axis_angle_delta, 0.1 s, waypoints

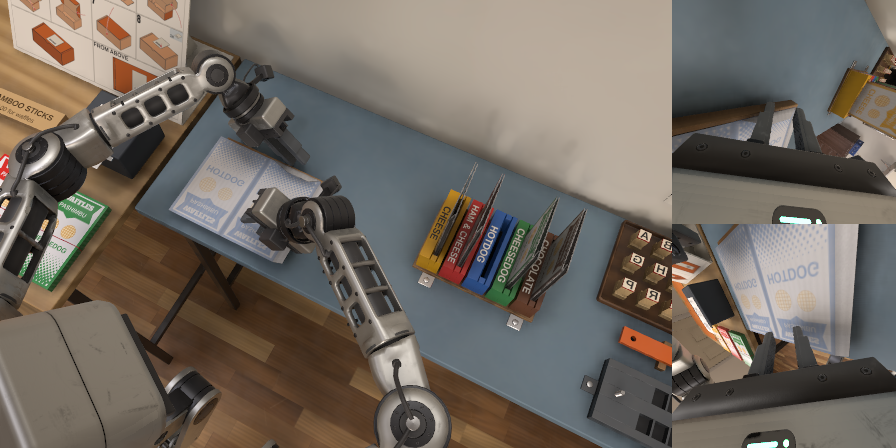R 463 124 59, -14 65 -74, 16 -73 -67, 26. L 608 162 48, 13 -66 -74, 15 -73 67, 27. Base. Camera 254 -224 906, 32 26 -91, 63 -77 0

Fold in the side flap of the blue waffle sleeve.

right position: -1.4 -2.0 0.3; rotation: 0.05 -0.89 0.45 0.1
left position: -2.8 0.2 0.0; rotation: -0.92 -0.33 0.19 0.8
base: 0.0 0.0 0.0
